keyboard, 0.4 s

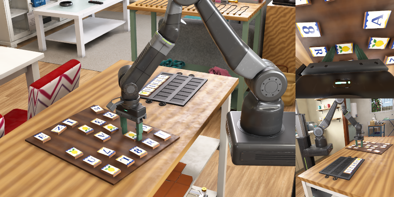R -78 811 1393, 0 100 0, -75 0 66, 64. Camera 834, -1 43 90, 100 2 0

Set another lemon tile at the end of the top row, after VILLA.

> w1 x22
